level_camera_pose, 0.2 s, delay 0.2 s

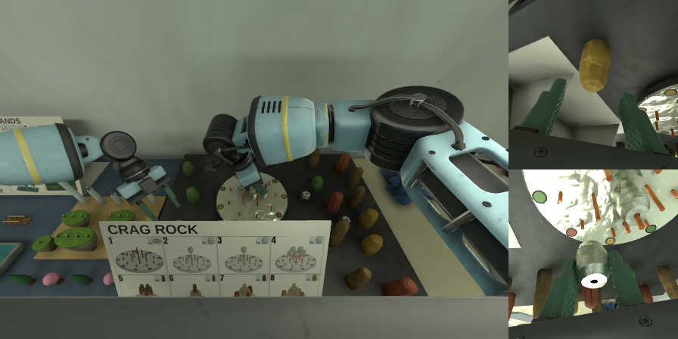R 19 415 338, 41 91 11, -25 0 97, 32. L -255 459 279, 38 87 -32, 63 1 78, 56. Base. Head 0 46. Camera 567, 0 72 70, 100 0 0
R505604334541591511475500597032 L436615320538587468563501578056 B500500500 E500500

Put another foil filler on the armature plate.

R490608336532591528434499575029 L436614320538587468563501578056
